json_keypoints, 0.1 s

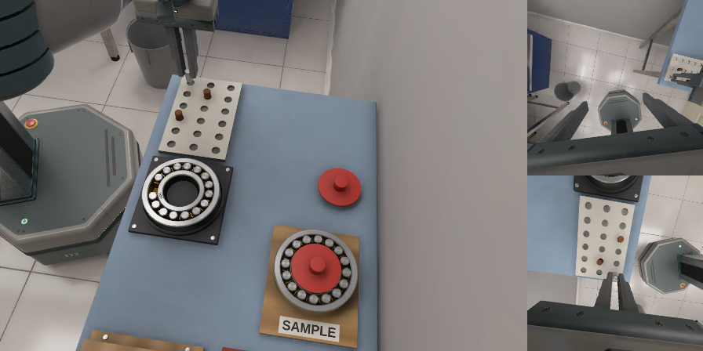R 516 -280 54, 0 1 -100, -93 36 0, 13. L 520 -14 252, 0 0 -100, 0 -100 0, 128. Camera 511 -854 620, 15 48 -87, 97 -23 4
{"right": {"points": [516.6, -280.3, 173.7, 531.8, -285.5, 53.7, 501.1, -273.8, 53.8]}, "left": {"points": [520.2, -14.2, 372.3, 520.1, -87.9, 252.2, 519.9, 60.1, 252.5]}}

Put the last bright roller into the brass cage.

{"right": {"points": [501.0, -318.3, 201.6, 514.2, -322.8, 81.5, 487.1, -312.5, 81.7]}, "left": {"points": [519.6, -13.9, 372.3, 519.7, -87.8, 252.3, 519.5, 60.2, 252.4]}}
